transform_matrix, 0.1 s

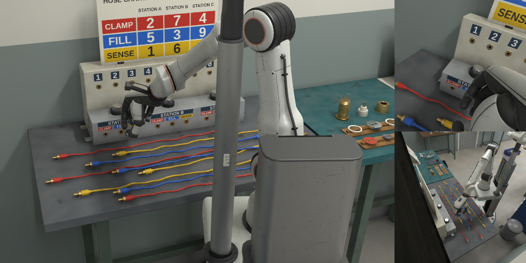R 458 427 94, -11 32 -94, 94 33 0, 12, tips 24 43 155, 25 91 156, 9 62 106, -15 57 94, -30 56 85. Base. Camera -1022 279 926, 87 -5 -49, -5 -100 2
matrix: -0.310 0.944 -0.113 0.458 0.887 0.330 0.323 0.427 0.342 -0.001 -0.940 0.094; gripper: 0.012; thumb: 0.024 0.043 0.155; index: 0.025 0.091 0.156; middle: 0.009 0.062 0.106; ring: -0.015 0.057 0.094; little: -0.030 0.056 0.085
base: 0.000 0.000 0.000

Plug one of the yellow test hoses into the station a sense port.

matrix: -0.310 0.944 -0.110 0.458 0.887 0.329 0.325 0.426 0.343 0.003 -0.939 0.095; thumb: 0.024 0.042 0.154; index: 0.024 0.091 0.157; little: -0.030 0.056 0.084
base: 0.007 0.007 0.000
